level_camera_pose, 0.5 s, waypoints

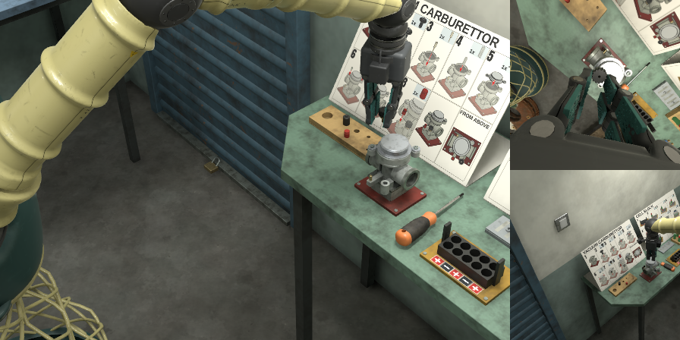R 198 847 1142, 0 100 0, 91 0 -42, 21. Camera 1051, -3 65 76, 100 5 0
R550712535500600500591500458021

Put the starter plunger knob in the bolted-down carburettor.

R550725518500600500591500459000
